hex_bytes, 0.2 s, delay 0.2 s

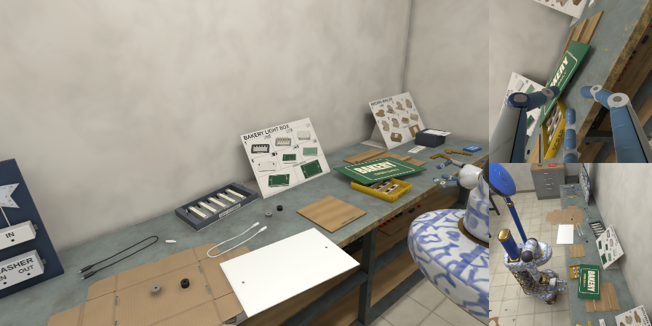R 743 520 1000, -34 27 90, 5 96 -27, 38, tips 0 -28 147, 23 13 147, -24 14 147. Base. Camera 594, -4 36 93, 99 10 0

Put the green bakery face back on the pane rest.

8027A3944800800800BB0800800800800800800800800800800800800
